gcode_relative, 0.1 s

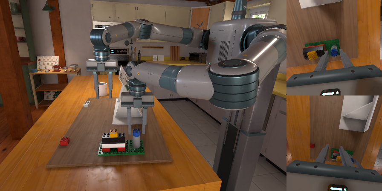R 725 45 1170, 0 0 -100, -99 12 0, 46. L 593 186 1057, 0 0 -100, -99 11 0, 46. Base. Camera 702 809 1430, -20 -93 -32, -98 20 3

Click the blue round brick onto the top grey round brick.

T2 G91 G1 X-2.6 Y-0.1 Z14.1 A0.0 B0.0 C0.0 S68.0
